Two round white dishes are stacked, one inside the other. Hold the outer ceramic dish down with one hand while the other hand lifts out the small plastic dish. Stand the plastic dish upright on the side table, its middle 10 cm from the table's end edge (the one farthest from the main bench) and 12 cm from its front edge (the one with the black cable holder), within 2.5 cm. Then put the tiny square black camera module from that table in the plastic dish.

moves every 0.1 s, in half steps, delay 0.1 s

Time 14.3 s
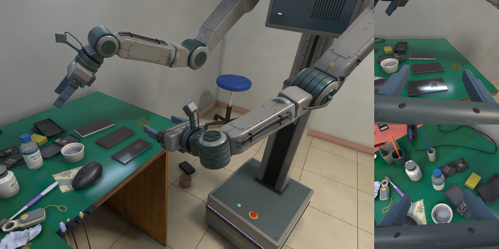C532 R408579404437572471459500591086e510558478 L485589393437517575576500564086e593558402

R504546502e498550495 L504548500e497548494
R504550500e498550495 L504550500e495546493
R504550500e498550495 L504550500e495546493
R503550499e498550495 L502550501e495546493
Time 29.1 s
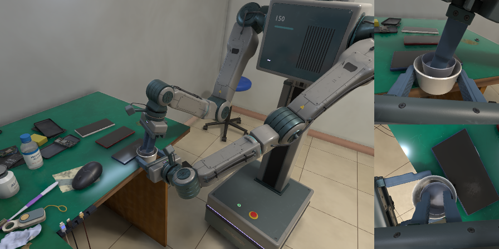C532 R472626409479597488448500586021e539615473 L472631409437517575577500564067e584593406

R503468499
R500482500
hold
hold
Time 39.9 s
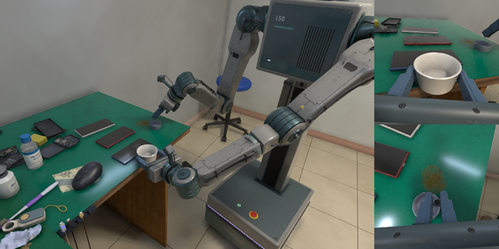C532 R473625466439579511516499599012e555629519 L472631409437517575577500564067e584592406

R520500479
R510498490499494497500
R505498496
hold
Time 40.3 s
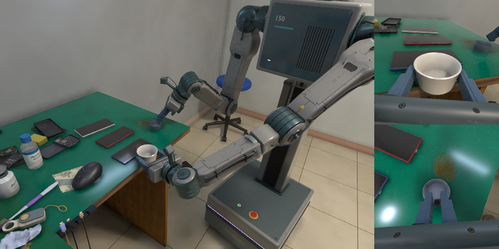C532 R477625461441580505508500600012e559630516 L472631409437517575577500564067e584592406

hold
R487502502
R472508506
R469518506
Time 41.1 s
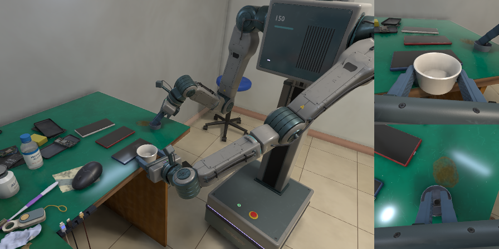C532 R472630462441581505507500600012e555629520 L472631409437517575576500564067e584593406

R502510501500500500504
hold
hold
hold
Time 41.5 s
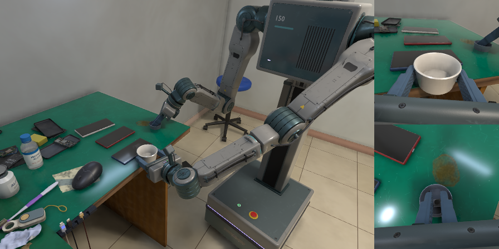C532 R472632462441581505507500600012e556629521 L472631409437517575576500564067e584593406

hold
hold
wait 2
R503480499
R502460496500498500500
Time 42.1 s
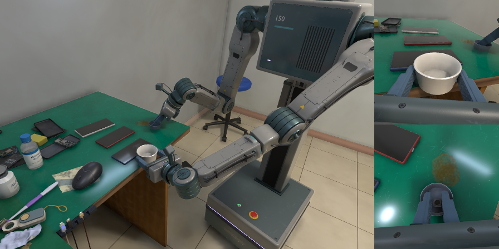C532 R472632462441581505507500600016e556629521 L472631409437517575576500564067e584593406

R501438480499494502500
R499430459499486502500
R499438420500474504500
R499456391500464504500
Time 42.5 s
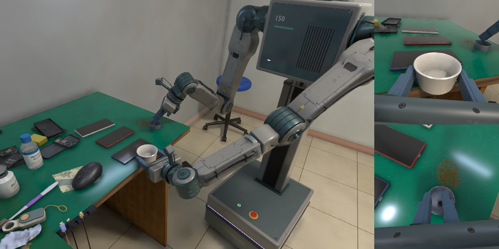C532 R472625459441581503504500600016e554629516 L472631409437517575576500564067e584593406

R499472366500458504500
R498480359499454506500
R498486354499452506500
R500490355497452505500
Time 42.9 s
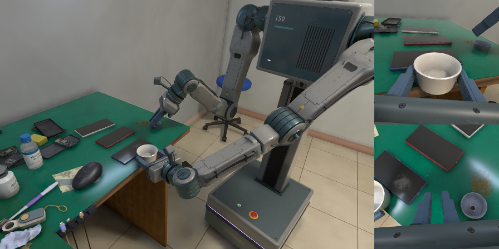C532 R472619440440579490483500599016e556628499 L472631409437517575576500564067e584593406

R502496360497454505500
R502500369497458505540
R501502396498466504540
R502502424498474504540
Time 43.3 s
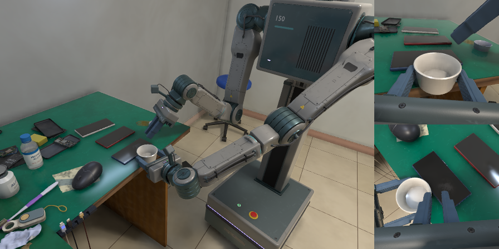C532 R472619418442578474459500591016e559624485 L472631409437517575576500564067e584593406

R503500456499484502540
R502500479499492502540
R501498494499496502538
hold
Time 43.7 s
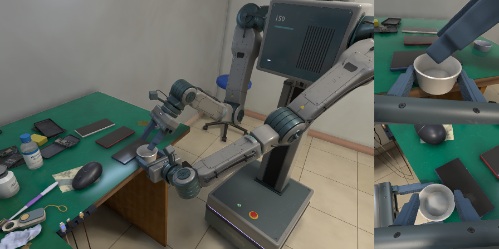C532 R472619408444577468449499586056e559623480 L472631409437517575577500564067e584593406

R502498501500500500500
hold
hold
hold
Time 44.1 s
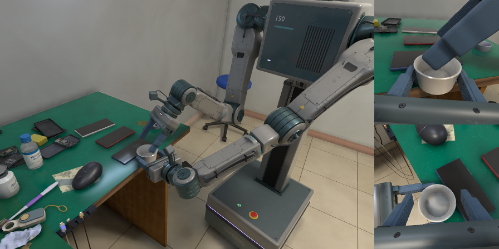C532 R472619408444576467448499586086e559623480 L472631409437517575577500564067e584593406

R502512501
R502526501
R500542500
R498550499
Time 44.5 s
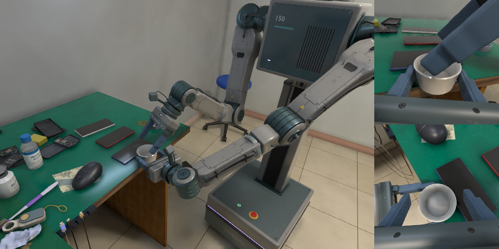C532 R472621408445577467449499586086e559623480 L472631409437517575577500564067e584593406

R496546498
R496538498
R498524499
hold
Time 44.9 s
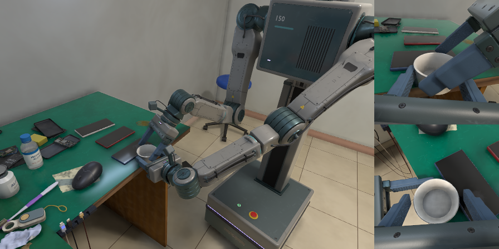C532 R471629408445577468449499586086e560624483 L472631409437517575577500564067e584593406

hold
R500498500500500500496
hold
hold
hold
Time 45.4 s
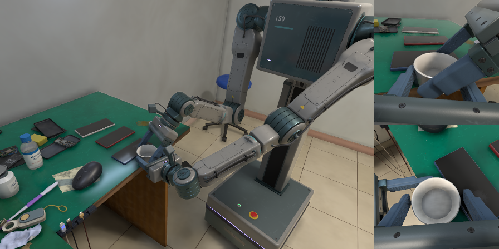C532 R471630407445577467449499586086e560624484 L472631409437517575577500564067e584593406

hold
hold
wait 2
R503498499500500500496
hold
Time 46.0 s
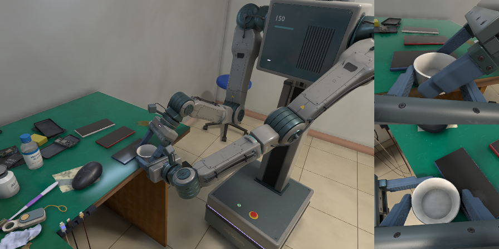C532 R471630407445577467449499586082e560624484 L472631409437517575577500564067e584593406

R502498501500500500496
hold
R502496501500500500496
hold
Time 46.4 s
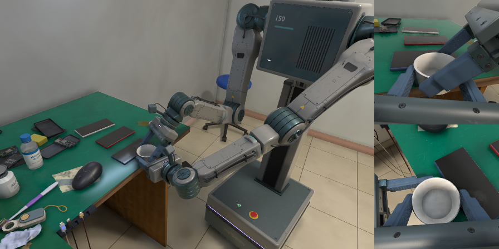C532 R471630407445577467449499586074e560624484 L472631409437517575577500564067e584593406

R502496501500500500496
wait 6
R502494501
hold
hold
L503498499500500500521
hold
hold
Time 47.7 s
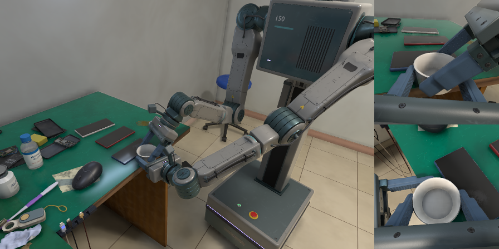C532 R471630407445577468449499586070e560624484 L472631409437517576577500564067e584593406

hold
hold
L504496502
R502498501 L508496498
L516494486
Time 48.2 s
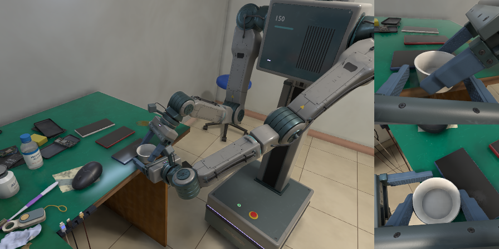C532 R471630407445577467449499586070e560624484 L472631409437517575577500564088e584592406

R502488501 L530494469
R502472501 L544492451
R497446501 L555492439
R489422499 L559492432
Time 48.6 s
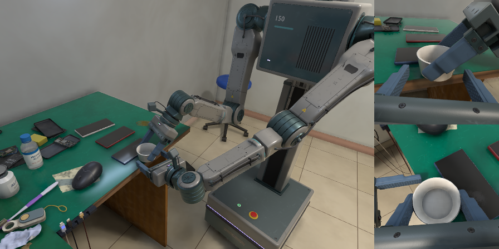C532 R471628408445577467449499586070e560624483 L476631403437517575577500564088e587595406

R464416499499502502500 L554490438
R426434499499504502500 L544492451
R394460500500506500500 L529494470
R373480500500508500500 L517496484
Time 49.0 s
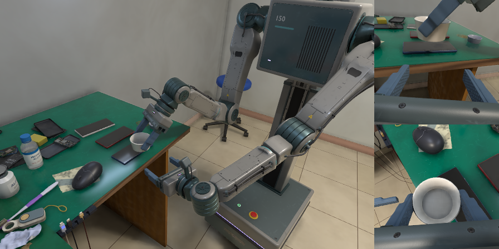C532 R464617407444576468450499586070e552621480 L485630394437517575577500564088e592600402

R364490500500508500500
R364492500499508502500
R364494500499508502500
R364494500499508502500
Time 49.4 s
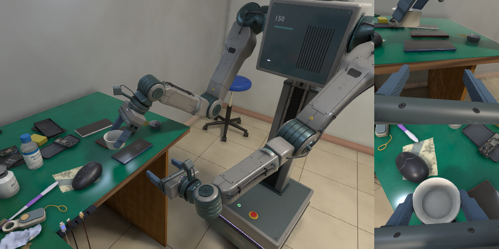C532 R442616407443577471453499588070e532615481 L486630392437517575577500564088e594601402

R362494499500508500500 L502496501
R363494497500508500500
R374506498
R396526499499506502500
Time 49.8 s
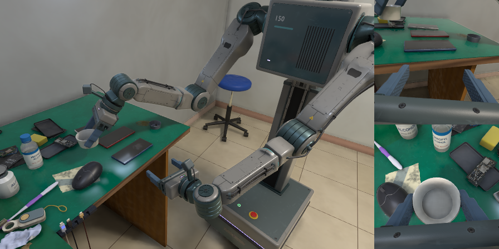C532 R420615406442577473457499590070e516605479 L486630392437517575577500564088e594601402

R428550500
R461566502
R487566500
R500556500
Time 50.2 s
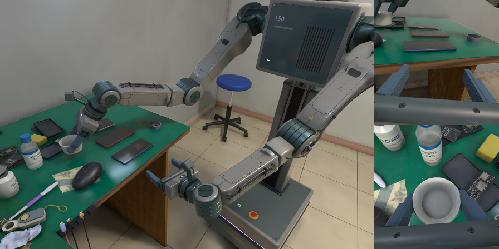C532 R407623406441577474459499591070e508598478 L486630392437517575577500564088e594601402

R503536499
hold
R504504500
R504498500
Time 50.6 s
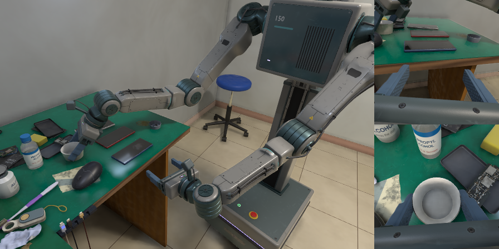C532 R407630406441576474459499591070e509599478 L486630392437517575577500564088e594601402

hold
hold
R503496499500500500516
hold
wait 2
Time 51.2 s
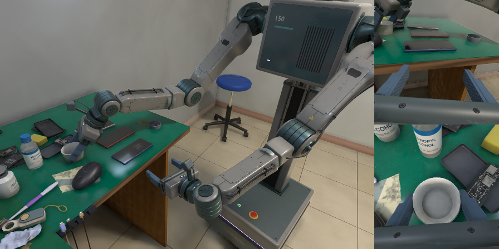C532 R407630406441577474459499591074e509599478 L486630392437517575577500564088e594601402

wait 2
R504494502
R505482503
R510466503
R522442510
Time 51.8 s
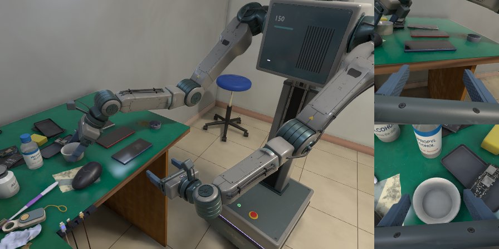C532 R407629406441577474459499591086e509599478 L486630392437517575577500564088e594601402

R535426514
R552420521
R561428526
R558444524
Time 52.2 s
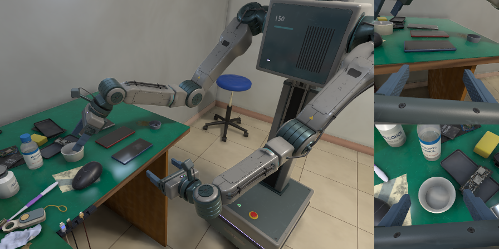C532 R413618408441576474459499591086e510601480 L486630392437517575577500564088e594601402

R545458517
R528474511
hold
hold
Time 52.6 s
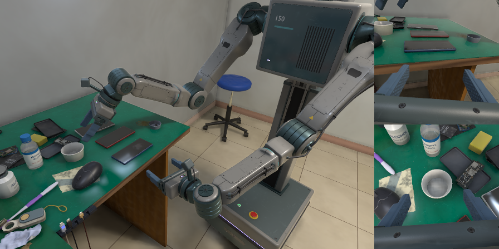C532 R419612411441576474459499591086e513604482 L486630392437517575577500564088e594601402

hold
hold
hold
hold
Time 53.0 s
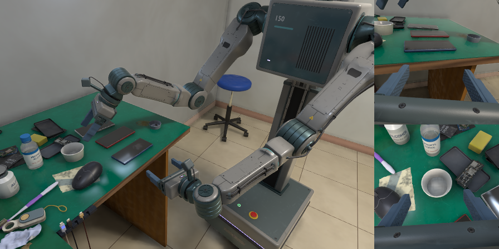C532 R420612411441577474459499591086e513605483 L486630392437517575577500564088e594601402

hold
hold
hold
hold
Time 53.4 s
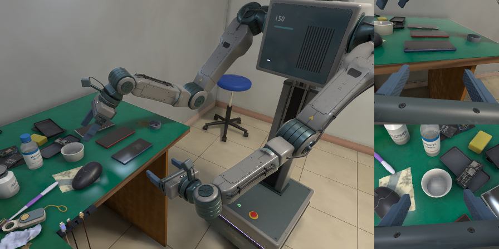C532 R420612411441577474459499591086e513605483 L486630392437517575577500564088e594601402

done
